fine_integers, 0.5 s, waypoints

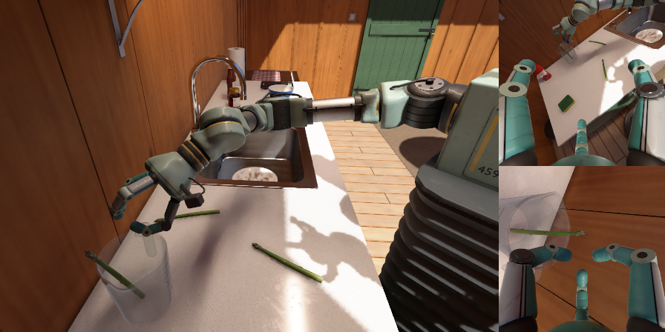R 722 -416 208, 88 -8 -47, 37 -51 77, 34, tips 0 -25 132, 22 13 132, -21 12 133. L 403 34 363, 36 -80 -47, -88 -46 11, 142, tips 0 82 147, 71 -41 147, -71 -41 147. Camera 790 3 540, -55 -65 -52, -76 65 0
72187,-41614,20816,20272,10854,11445,3384,0,-2472,13246,2187,1272,13231,-2142,1236,13264,40342,3398,36269,19795,-11124,10907,14210,0,8202,14656,7111,-4104,14652,-7111,-4103,14652

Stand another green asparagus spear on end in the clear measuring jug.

63163,-53519,14198,25916,10310,5492,3361,0,-2403,13255,2193,1283,13223,-2081,1179,13256,40319,3347,36285,19799,-11126,10910,14210,0,8202,14656,7111,-4104,14652,-7110,-4103,14652
